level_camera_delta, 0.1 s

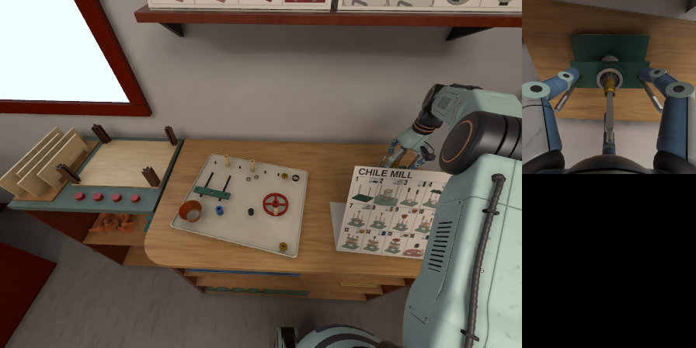R 510 564 521, 1 100 0, -87 1 49, 96, tips 0 -56 147, 48 28 147, -48 28 147. Base. Camera 701, 0 77 63, 100 0 0

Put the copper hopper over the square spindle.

R500466499500500500501t500500500i500500500m500500500 B500500500
